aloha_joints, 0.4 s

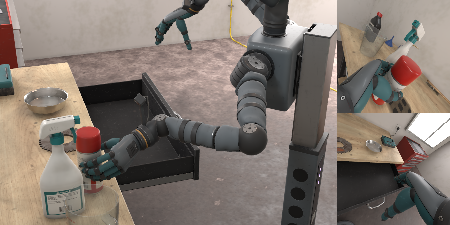R joints 128 13 -86 104 -88 93 -89, 380 45 373, 0 0 -100, 100 0 0, 96, tips 15 -12 123, 21 106 124, 4 106 125, -13 107 122, -28 104 102. L joints 116 119 -124 118 -2 -66 166, 346 609 246, 86 39 -32, 41 -91 0, 58, tips 15 -9 124, 21 -80 125, 4 -83 125, -12 -84 122, -27 -83 109. Torso joints 687. Camera -418 1624 1041, 41 -79 -46, -89 -46 0
[2.024, 2.081, -2.168, 2.063, -0.028, -1.152, 2.899, 0.60, 0.015, -0.009, 0.124, 0.021, -0.080, 0.125, 0.004, -0.083, 0.125, -0.012, -0.084, 0.122, -0.027, -0.083, 0.109, 2.236, 0.232, -1.507, 1.816, -1.537, 1.631, -1.555, 1.00, 0.015, -0.012, 0.123, 0.021, 0.106, 0.124, 0.004, 0.106, 0.125, -0.013, 0.107, 0.122, -0.028, 0.104, 0.102, 0.687]

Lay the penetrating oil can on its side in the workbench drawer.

[2.004, 2.081, -2.047, 2.130, 0.052, -1.195, 2.787, 0.43, 0.018, -0.049, 0.115, 0.020, -0.058, 0.121, 0.004, -0.069, 0.122, -0.012, -0.078, 0.121, -0.027, -0.082, 0.109, 2.236, 0.234, -1.507, 1.819, -1.536, 1.632, -1.554, 1.00, 0.015, -0.012, 0.123, 0.021, 0.106, 0.124, 0.004, 0.106, 0.125, -0.013, 0.107, 0.122, -0.028, 0.104, 0.102, 0.687]
